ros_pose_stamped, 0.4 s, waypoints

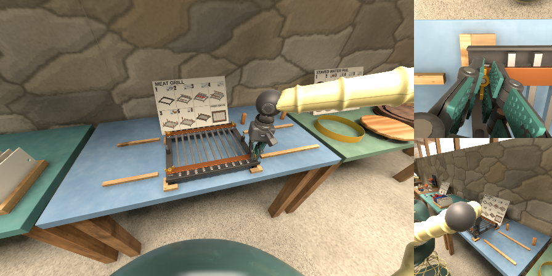R 548 -205 85, 0 0 -100, 7 100 0, 10. Base. Head 0 41. Camera 135 -1 522, 76 0 -65, 0 -100 0
pose: {position: {x: 0.5479, y: -0.2052, z: 0.0853}, orientation: {x: 0.035, y: 0.999, z: -0.001, w: 0.001}}
gripper: {position: 0.0100}
base: {forward: 0.0000, left: 0.0000, turn_left: 0.000}
head: {pan: -0.001, tilt: 0.708}

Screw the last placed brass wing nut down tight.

pose: {position: {x: 0.5481, y: -0.2047, z: 0.0852}, orientation: {x: 0.442, y: 0.897, z: -0.001, w: 0.000}}
gripper: {position: 0.0000}
head: {pan: -0.004, tilt: 0.708}
